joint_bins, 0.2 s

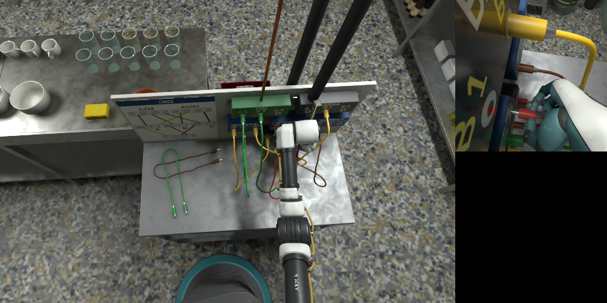R joints 48 19 58 0 -93 114, 615 -448 1013, 51 27 -81, -36 -79 -49, 3, tips 15 34 106, 19 58 108, 6 46 62, -11 43 56, -22 42 51. Torso joints 444. Base. Camera 240 -90 2003, 35 -8 -93, -23 -97 -1

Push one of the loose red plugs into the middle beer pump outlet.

121 133 138 139 136 116 0 128 129 128 128 127 128 128 128 128 128 128 128 128 128 128 128 128 128 128
